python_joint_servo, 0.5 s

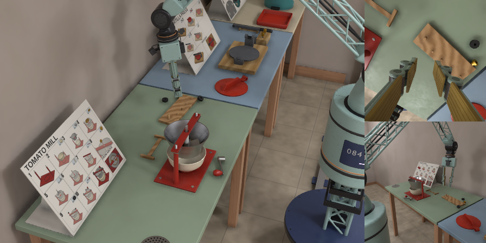R joints 83 45 93 0 51 -21, 126 -781 161, -2 16 -99, -88 -47 -6, 40. Torso joints 121. Base. Camera 1757 -106 1270, -75 -30 -59, -37 93 0
arm.servo_j([1.449, 0.789, 1.624, -0.001, 0.887, -0.374])
arm.gripper.move(0.040)
torso.move(0.121)
base.move(0.000, 0.000, 0.000)

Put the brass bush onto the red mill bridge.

arm.servo_j([1.577, 0.915, 1.465, -0.007, 0.948, -0.130])
